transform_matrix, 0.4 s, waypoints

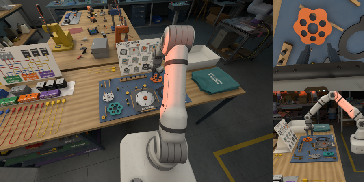R 632 -101 80, -1 -6 -100, -77 -64 5, 44. Base. Head -6 52. Camera -2 141 708, 61 -7 -79, -11 -99 0
matrix: 0.637 -0.771 -0.014 0.632 -0.770 -0.635 -0.060 -0.101 0.037 0.049 -0.998 0.080; gripper: 0.044
base: 0.000 0.000 0.000
head: -0.112 0.906

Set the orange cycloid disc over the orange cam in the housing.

matrix: 0.865 -0.502 0.014 0.698 -0.499 -0.862 -0.091 -0.141 0.057 0.071 -0.996 0.054
